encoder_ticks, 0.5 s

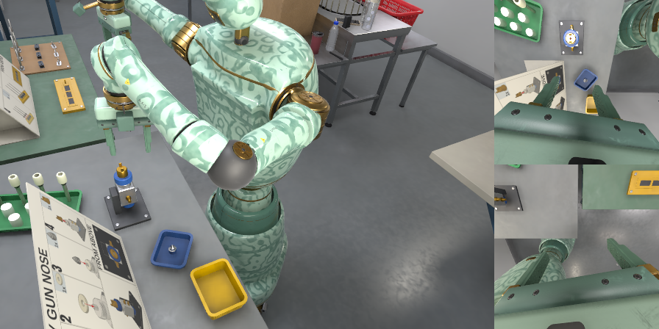R joints 154 75 -101 132 -106 142 -173, 298 -310 314, 0 1 -100, 0 -100 -1, 110. L joints 108 20 -69 96 159 -147 -157, 463 66 282, 1 0 -100, -90 44 -1, 64. Torso joints 266. Base. Camera 719 691 821, -53 -53 -66, -75 65 9
3796,2901,899,3548,837,3658,85,110,3282,2271,1261,3136,3862,373,262,64,266,0,0,2048

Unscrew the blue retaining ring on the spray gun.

3796,2902,899,3548,836,3658,85,110,3234,2203,1273,3116,3809,371,238,64,266,0,0,2048
